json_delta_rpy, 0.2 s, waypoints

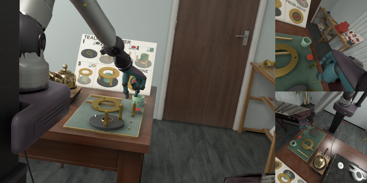R 622 -175 896, 4 -3 -100, 77 -64 5, 17, tips 15 25 124, 15 69 125, 6 43 75, -10 40 66, -22 39 59. Camera -585 -377 1271, 95 14 -28, 18 -98 11

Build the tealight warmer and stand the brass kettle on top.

{"arm": {"position": {"x": 23.5, "y": -9.8, "z": -4.2}, "rotation": {"roll": 0.0, "pitch": 0.0, "yaw": 3.2}, "grip": 0.18, "thumb": {"thumb_x": 0.1, "thumb_y": -0.1, "thumb_z": 0.0}, "index": {"index_x": -1.0, "index_y": -0.4, "index_z": 0.0}, "middle": {"middle_x": -0.1, "middle_y": -0.1, "middle_z": 0.0}, "little": {"little_x": 0.2, "little_y": 0.0, "little_z": 0.1}}}
